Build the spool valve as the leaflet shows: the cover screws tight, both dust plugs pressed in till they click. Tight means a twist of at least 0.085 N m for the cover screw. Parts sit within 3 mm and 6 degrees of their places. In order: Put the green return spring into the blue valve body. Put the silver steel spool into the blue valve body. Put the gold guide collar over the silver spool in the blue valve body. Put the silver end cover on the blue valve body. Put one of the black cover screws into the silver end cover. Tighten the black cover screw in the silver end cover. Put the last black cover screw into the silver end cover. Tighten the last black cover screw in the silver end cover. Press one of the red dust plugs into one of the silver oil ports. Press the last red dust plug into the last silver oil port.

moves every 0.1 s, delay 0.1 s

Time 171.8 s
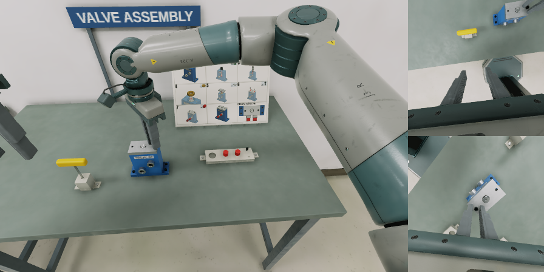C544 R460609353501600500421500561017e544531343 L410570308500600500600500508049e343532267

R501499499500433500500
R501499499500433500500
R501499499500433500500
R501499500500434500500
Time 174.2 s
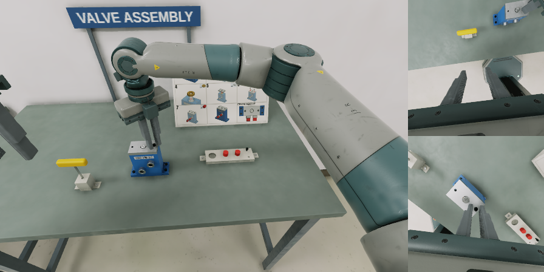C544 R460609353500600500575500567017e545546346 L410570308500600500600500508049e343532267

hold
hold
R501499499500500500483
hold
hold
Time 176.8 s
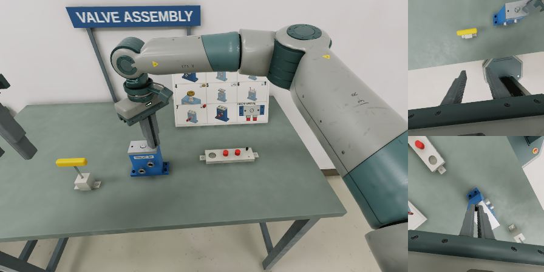C544 R460609353500600500423500436008e544536344 L410569308500600500600500508049e343531267

hold
hold
hold
hold
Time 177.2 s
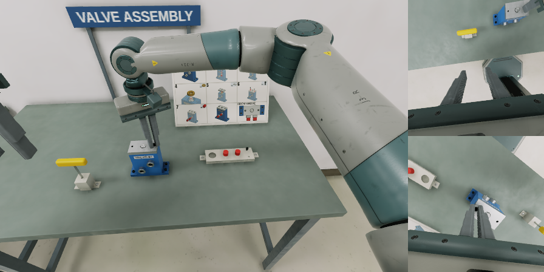C544 R460609353500600500413500451008e544535344 L410569308500600500600500508049e343531267

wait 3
R501497499
hold
hold
R501497499501515500500
R501497499501531500500
R501497499500543500500
R501497499500546500500
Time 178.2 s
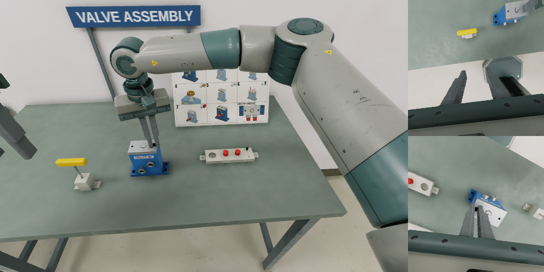C544 R460609353500600500402500478008e544534344 L410569308500600500600500508049e343531267

R501497499500546500500
R501497499501545500500
R501499499500495500500
hold
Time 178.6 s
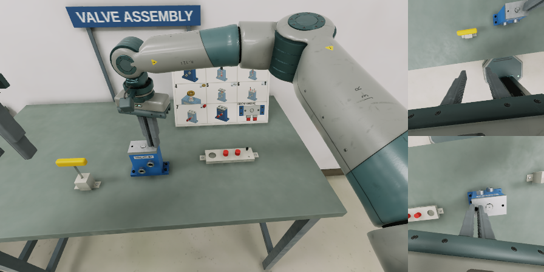C544 R460609353500600500402500521009e544532343 L410569308500600500600500508049e343531267

hold
hold
hold
R501499499500522500500
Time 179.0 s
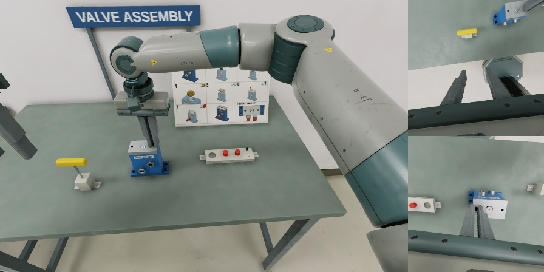C544 R460609353500600500400500501008e544533344 L410569308500600500600500508049e343531267

R501499499500541500500
R501499499500540500500
hold
hold
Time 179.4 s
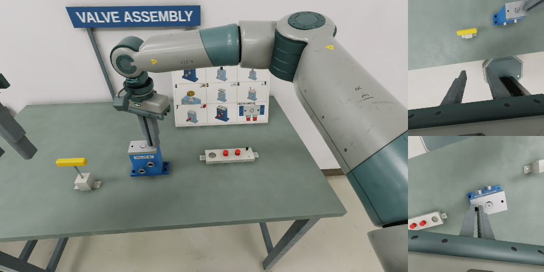C544 R460609353500600499408501539008e544532343 L410569308500600500600500508049e343531267

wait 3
R501500499
R501501499
hold
hold
R501501499500501500515
R501501499500501500509
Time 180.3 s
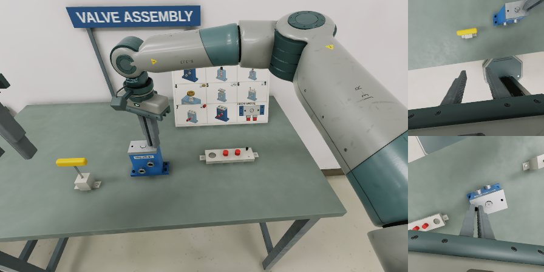C544 R460609354500600499408501540020e544532343 L410569308500600500600500508049e343531267

hold
hold
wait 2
R502485499501499500508
R506473500501496500500
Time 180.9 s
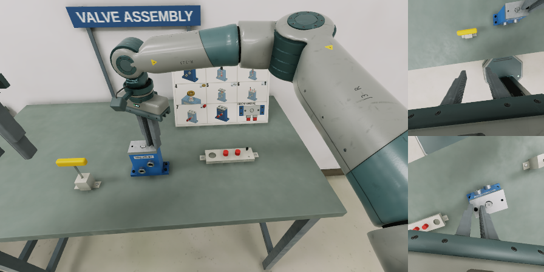C544 R460609353500600499408501540017e544532343 L410569308500600500600500508049e343531267

R526474505500482500500
R550489511500465500500
R569506516500452500500
R576516518500446501500
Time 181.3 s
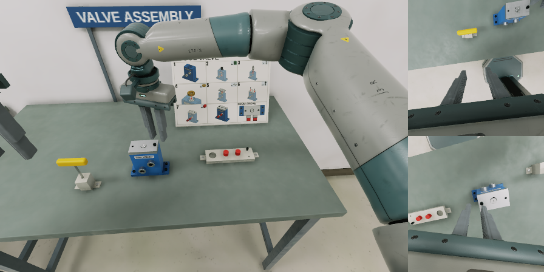C544 R470603356501600500401501515025e558530344 L410569308500600500600500508049e343531268

R578520518500444500500
R578521518500443500500
R577520518500443499500e567519490
R577521518500443499500
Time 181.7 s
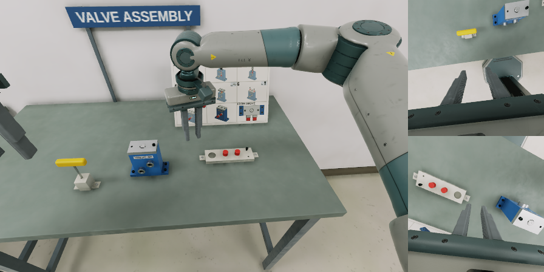C544 R496609363499600501413500450025e583538343 L410569308500600500600500508049e342532267

R577520518500444499500
R575521517500445499500
R574520517500446500500
R570521516500448500500
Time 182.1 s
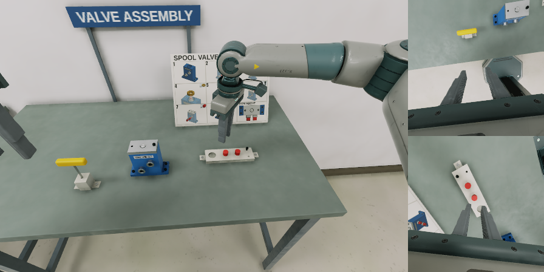C544 R522617369500600501463500407025e604545336 L410569308500600500600500508049e342531267

R554523512500460500500
R533525507500476499500
R514519502500489499500
R504510501
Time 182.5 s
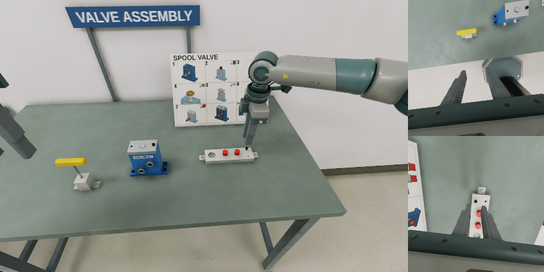C544 R539625374499600500506500400025e613550331 L410569308500600500600500508049e342531267

hold
hold
hold
R500508498e497501502
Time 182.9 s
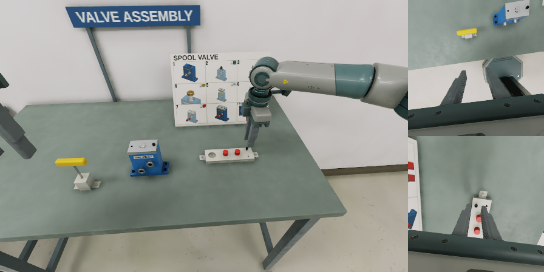C544 R540627374500600500508500400025e614551331 L410569308500600500600500508049e342531267

R499517498
R499522498
R500519499
R501511499
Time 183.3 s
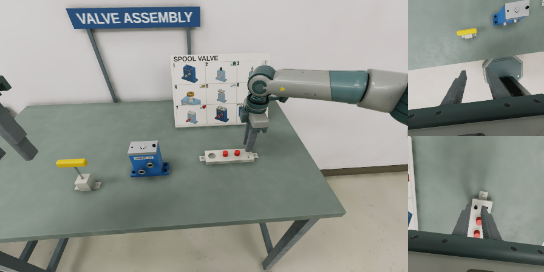C544 R540634373500600500508500400025e613554332 L410570308500600500600500508049e342532267

hold
hold
hold
R500500499501501500475
hold
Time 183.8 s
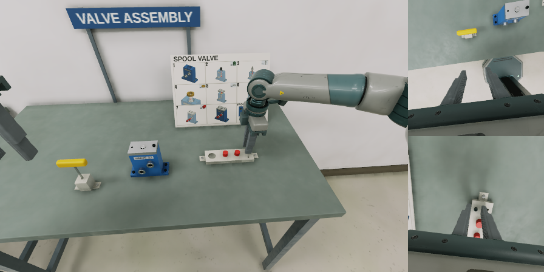C544 R540635374500600500508500400025e613555332 L410570308500600500600500508049e342532267

hold
R500499499500500500500
R500497499
R500486499
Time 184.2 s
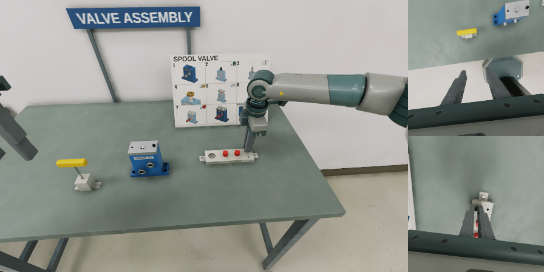C544 R540635374500600501507501400009e613555332 L410570308500600500600500508049e342532267

R498473499500498500500
R484461496500487500500
R467456492500474500500
R448461487500460500500
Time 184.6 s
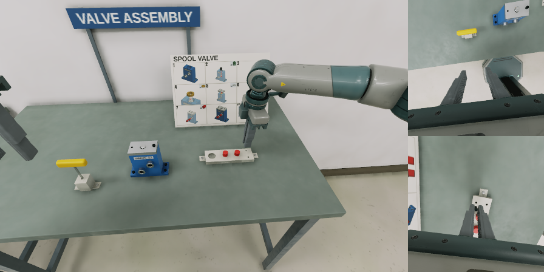C544 R535624373500600501520501402009e610549333 L410570308500600500600500508049e342532267

R436469485500451500500
R430476483500446499500e442485523
R428478483500444500500
R428478483500444500500
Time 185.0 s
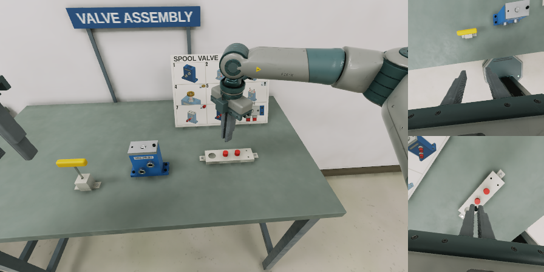C544 R512614367500600501573500432009e593543341 L410569308500600500600500508049e342532267

R428477483500444500500
R428478483500444500500
R428478483500444500500
R428479483500444500500
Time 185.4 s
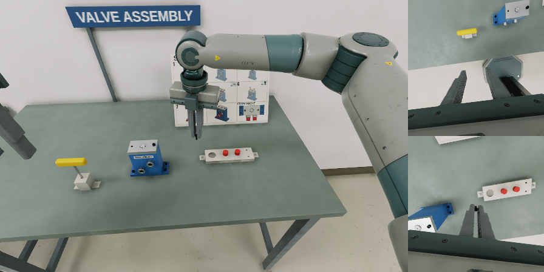C544 R486606362501600500600499493009e570540345 L410569308500600500600500508049e343531267

R428478483500444501500
R428478483500443501500
R429478483501444501500
R431481483501445500500
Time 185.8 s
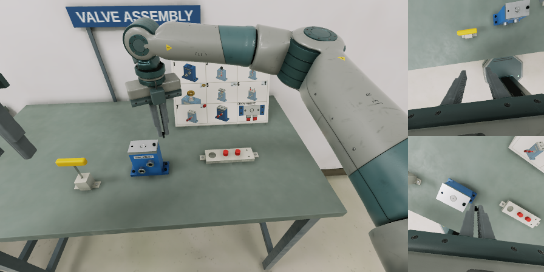C544 R461599356500600499582500558009e545538345 L410569308500600500600500508049e343531267

R436485484501450500500
R454499489501463500500
R475512494501479501500
R492515498
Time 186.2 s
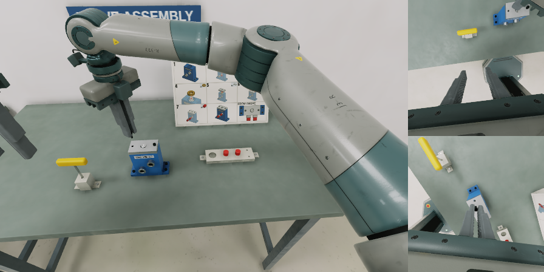C544 R443597352501600500545499589009e527538341 L410569308500600500600500508049e344531268

hold
hold
hold
R500499498500500500500
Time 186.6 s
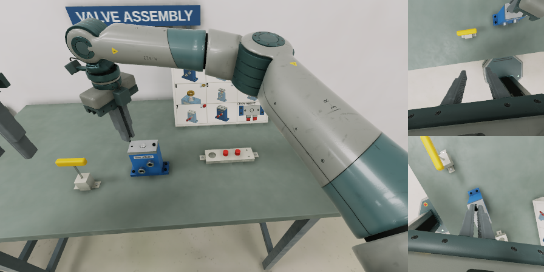C544 R443600352500600501544500590009e527539341 L410569308500600500600500508049e343531267

hold
R502501499
R502503499
R502505498
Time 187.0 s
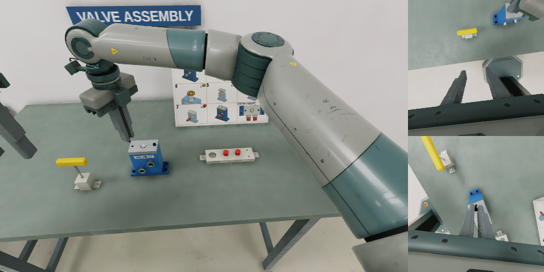C544 R443600352500600500544500590009e527540341 L410569308500600500600500508049e343531267

R502505498
R501506498
R501506499
R501506499
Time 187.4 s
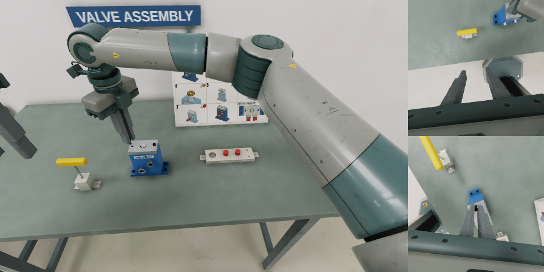C544 R443603352500600500544500590009e527541341 L410569308500600500600500508049e343531267

R502505499
R502505499
R502505499
R501505499
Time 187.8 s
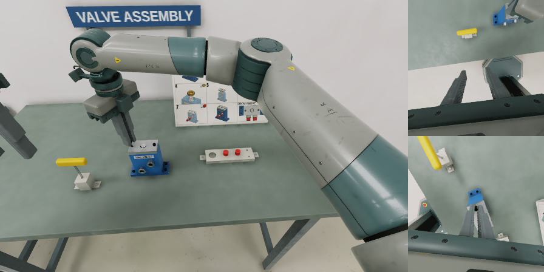C544 R443605352500600500544500590009e527542341 L410569308500600500600500508049e343531267

R501506499
R501506499
R501505499
R501503499
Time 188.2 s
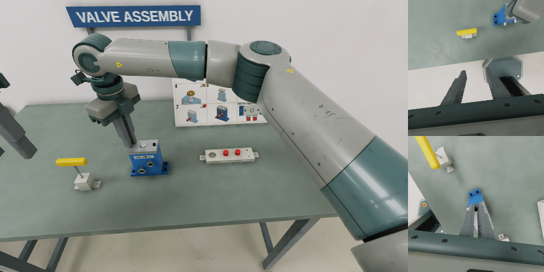C544 R443607352500600500544500590009e527544342 L410569308500600500600500508049e343531267

hold
hold
R501500498500522500500
R501500498500545501500e498495499
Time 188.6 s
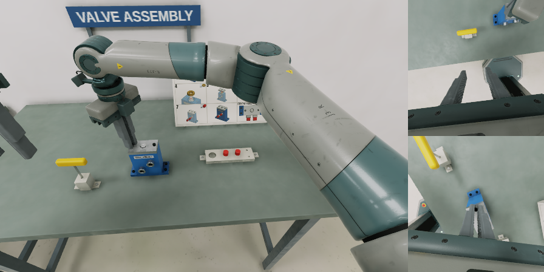C544 R443608352500600501548499588009e527544341 L410569308500600500600500508049e343531267

R501500498500562501500
R500500498500567501500
R500500497499568501500
R500499497499568501500
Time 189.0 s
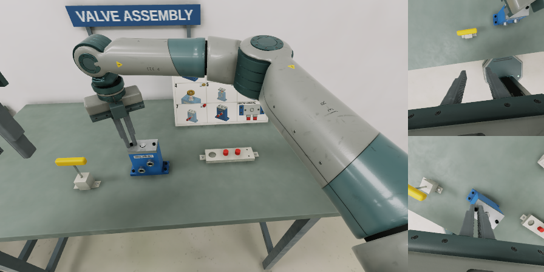C544 R443607352500600501595499530009e527540341 L410568308500600500600500508049e343531267

R500499497499568501500
R500499497499568501500
R500499497500568501500
R499499497500568501500
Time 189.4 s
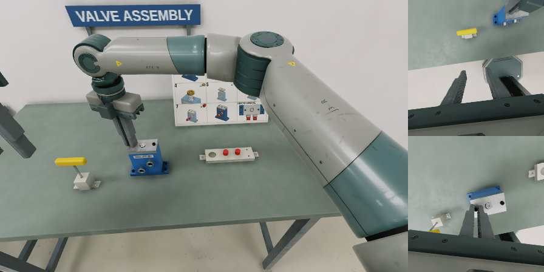C544 R443607352500600501587500451009e527539341 L410568308500600500600500508049e343531267

R499499497500568501500
R499499497500568501500
R499499498500568501500
R499499498500568502500
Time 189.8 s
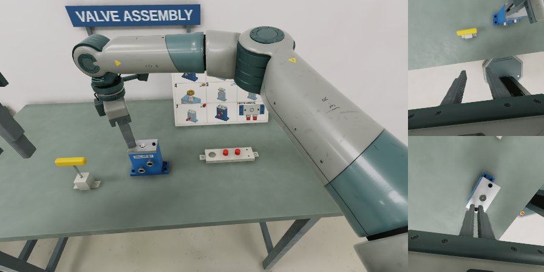C544 R443607352501600501524500403009e527537340 L410568308500600500600500508049e343531267

R499499498500569502500
R499499498500569502500
R499499498500568501500
R499499498500568501500
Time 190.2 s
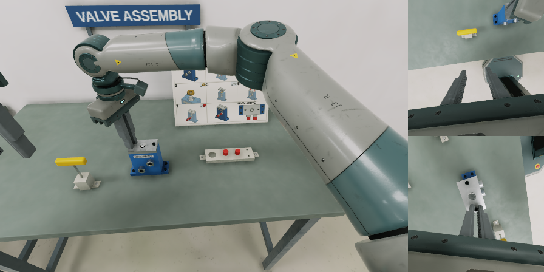C544 R443607352500600500446500416009e527534340 L410568308500600500600500508049e343531267

R499499498500568501500
R499499499500568501500
R499499499500568501500
R499499499500568501500
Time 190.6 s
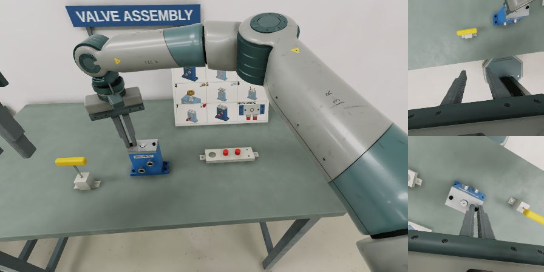C544 R443607352500600500402500482009e527531339 L410569308500600500600500508049e343531267

R499499499501568501500
R500499499500568500500
R500499499500568500500e494486495
R500499499500569501500
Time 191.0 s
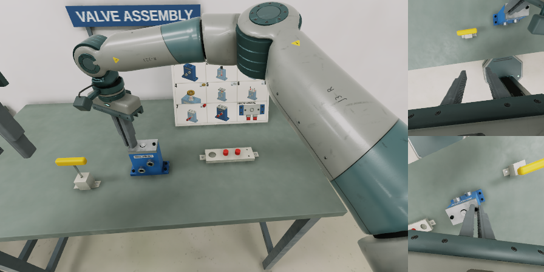C544 R443607352500600500419500559009e526527338 L410569308500600500600500508049e343531267

R500499499501568501500
R500499499500564500500
R500499499500545500500
hold
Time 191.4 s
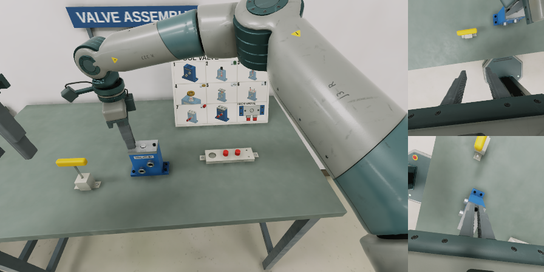C544 R443608352500600500481500598009e525522336 L410569308500600500600500508049e343531267

hold
hold
R500499498500500501500
hold
hold
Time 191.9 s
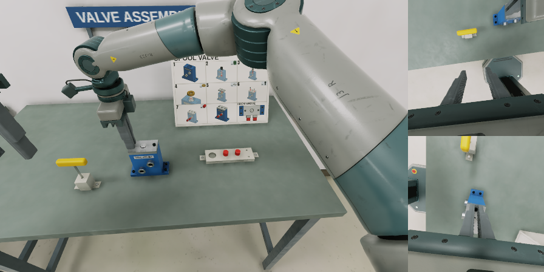C544 R443608352500600500488500599009e525522336 L410569308500600500600500508049e343531267

R500499498500500500514
R500499498500499500509
hold
hold
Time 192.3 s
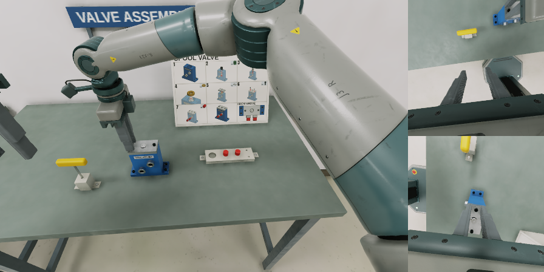C544 R442608352500600500488500599018e524522336 L410569308500600500600500508049e343531267

R502498500500496500500
R502498500500477500500
R502499499500456500500
R501499499500439500500
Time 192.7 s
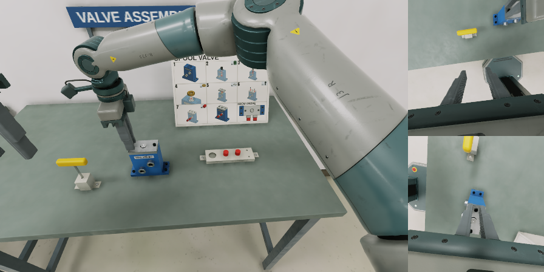C544 R443608352500600500474500596018e525523336 L410569308500600500600500508049e343531267

R501499499500434500500
R501499499500432500500
R502499499500432500500
R502500499500432500500
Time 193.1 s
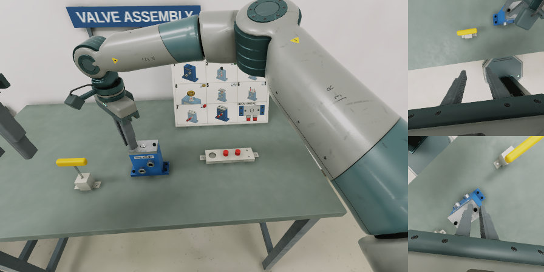C544 R443608352500600500413500549018e526528338 L410569308500600500600500508049e343531267

R501499499500432500500
R501499499500432500500
R501499499500432500500
R501499499500432500500
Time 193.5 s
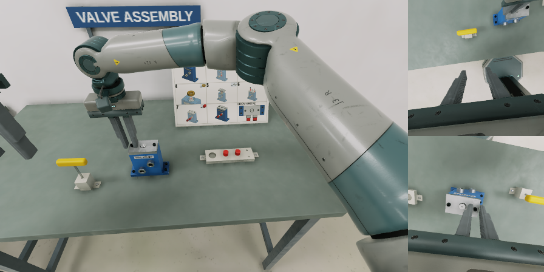C544 R443608352500600500405500470018e527533339 L410569308500600500600500508049e343531267

R501499498500432500500
R501499499500432500500
R501499499500432500500
R501500499500432500500
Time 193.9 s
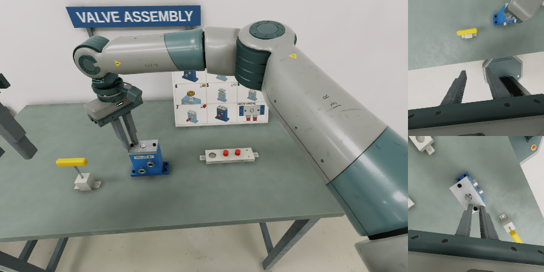C544 R443608352500600500457500410018e527536340 L410569308500600500600500508049e343531267

R501499499500432500500
R501499499500431500500
R502499499500431500500
R502499499500432500500
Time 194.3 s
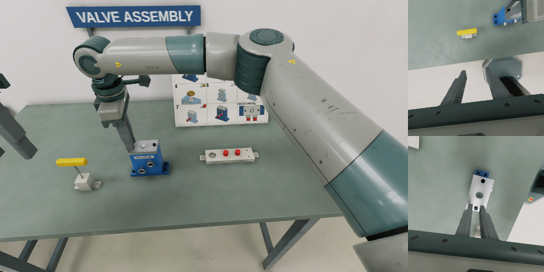C544 R443608352500600500537500407018e527539341 L410569308500600500600500508049e343531267

R501499499500432500500
R501499499500432500500
R501499499500432500500
R501499499500432500500
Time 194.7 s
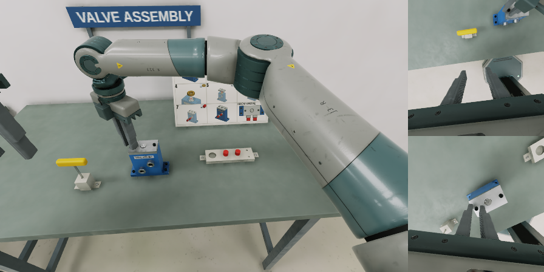C544 R443608352500600500593500464018e528541341 L410569308500600500600500508049e343531267

R501499499500432500500
R501499499501432500500
R501499499501432500500
R502499499501432499500
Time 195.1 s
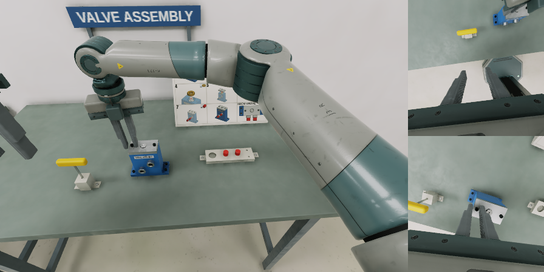C544 R443608352500600500590500544018e528543342 L410569308500600500600500508049e343531267

R502499499500436499500
R501499499500455499500
R501499499500476500500
hold
